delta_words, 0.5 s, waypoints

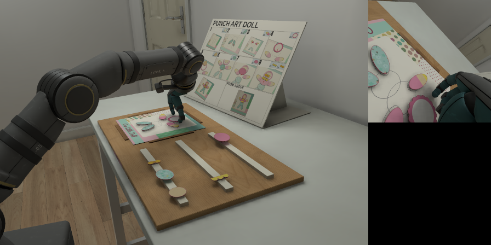R -45 329 889, 0 100 0, -30 0 95, 41, tips 12 3 95, 13 76 96, 5 37 62. Camera 1129, -3 36 93, 100 7 0

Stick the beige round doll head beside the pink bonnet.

R right 2 up 4 near 6 tipnear 1 close 4t500503499i500497499m500500500
